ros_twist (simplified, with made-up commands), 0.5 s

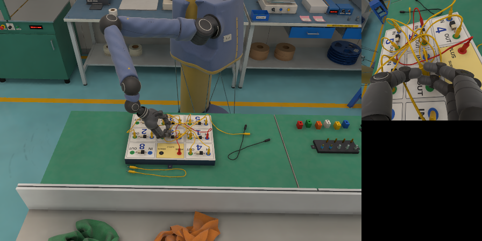R 364 -800 87, 39 53 -75, 58 -78 -25, 0, tips 0 -11 159, 15 12 161, -15 2 157. Base. Camera 1166 -1550 1194, -50 53 -68, 71 70 2

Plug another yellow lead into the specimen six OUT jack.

twist: {linear: {x: -0.023, y: -0.027, z: -0.024}, angular: {x: 0.00, y: 0.00, z: 0.00}}
gripper: {position: 0.000}
thumb: {thumb_x: 0.000, thumb_y: -0.002, thumb_z: 0.002}
index: {index_x: 0.000, index_y: 0.002, index_z: 0.001}
middle: {middle_x: 0.000, middle_y: 0.002, middle_z: 0.001}
cmd_vel: {linear: {x: 0.000, y: 0.000}, angular: {z: 0.000}}
